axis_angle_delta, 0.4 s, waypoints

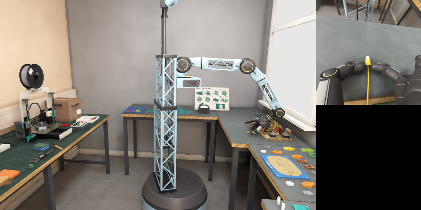R 615 -187 11, -62 36 -70, 39 91 12, 15, tips 0 -20 158, 30 124 157, 0 18 160, -30 124 157. Base. Camera -506 -1774 635, 19 96 -21, 98 -19 0

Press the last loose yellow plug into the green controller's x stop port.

position: -0.1 0.0 -0.4; rotation: -0.21 0.89 -0.40 0.4; gripper: 1.5; thumb: 0.0 -0.1 0.0; middle: 0.0 0.0 0.0; ring: 0.0 -0.1 0.0
base: 0.0 0.0 0.0
